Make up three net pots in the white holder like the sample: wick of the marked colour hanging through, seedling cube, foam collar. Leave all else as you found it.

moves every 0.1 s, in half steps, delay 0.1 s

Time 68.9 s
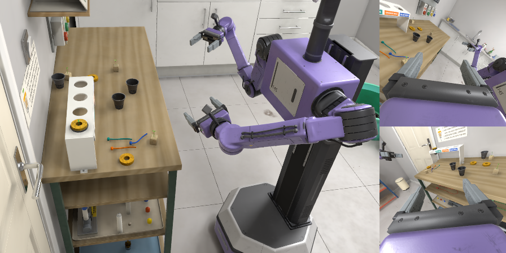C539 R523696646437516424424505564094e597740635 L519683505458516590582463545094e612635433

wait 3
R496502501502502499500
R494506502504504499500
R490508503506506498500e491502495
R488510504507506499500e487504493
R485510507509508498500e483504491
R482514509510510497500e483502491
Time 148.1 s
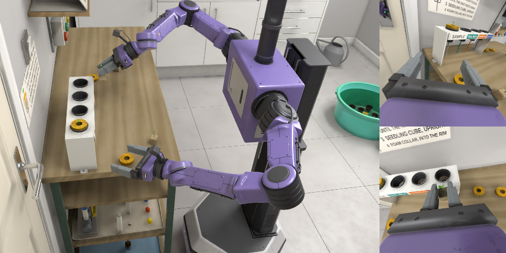C539 R422689563418553478474500597024e506658650 L456713470408511537538500593094e569669408

R413494477
R407498477
R425514480
R452532487
R478544495
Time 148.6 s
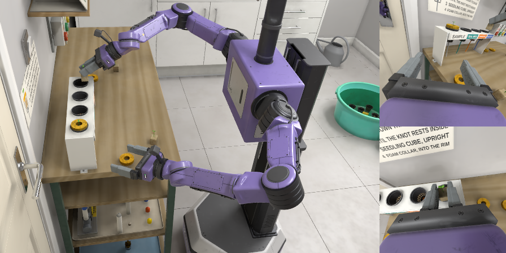C539 R406689558418554478474500597024e498659639 L456713470408511537538500593094e569669408

R492546499
R498538501
R500530500
R500518500
hold
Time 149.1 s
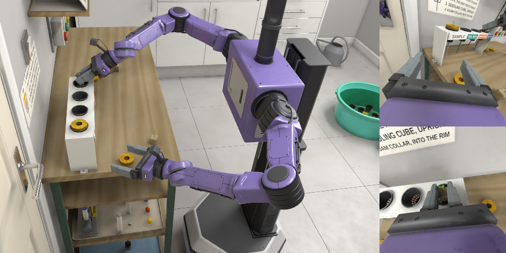C539 R403697558418553478474500597024e497662638 L456713470408511537538500593094e569669408

hold
hold
R500500500500498500503
hold
R500498500
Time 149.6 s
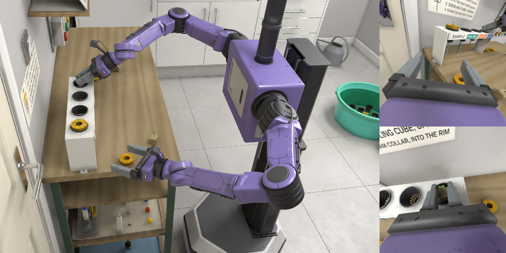C539 R403698558418553478474500597027e497663638 L456713470408511537538500593094e569669408

R500486500
R503472500
R510454503
R521444507500502500500
R549458523
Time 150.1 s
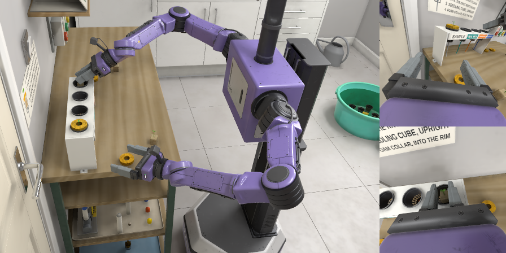C539 R403695558418553477473500596027e497661638 L456713470408511537538500593094e569669408

R572484545500504497500
R571514576500506497500
R555530602500506497503
R537542617500506497500
R525544624502504496500 L500500500
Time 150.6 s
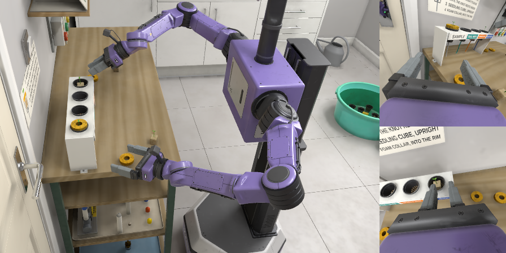C539 R415692569418554480476500597030e506660650 L456713470408511537538500593094e569669408

R519544626502504496500
R517544627502504496504
R516544626500504497500
R516544626500506497500
R516544626
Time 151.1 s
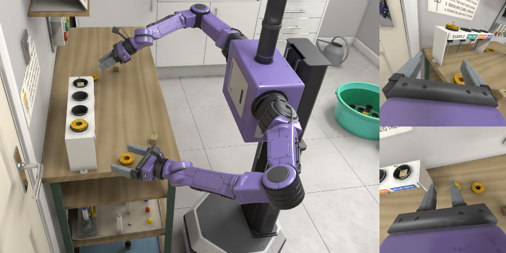C539 R418701595419556483479500598034e523667664 L456713470408511537538500593094e569669408

R516542626500506497505
R516542626
R516542626500504497500
R516542626500504497500
R515542624500506497509
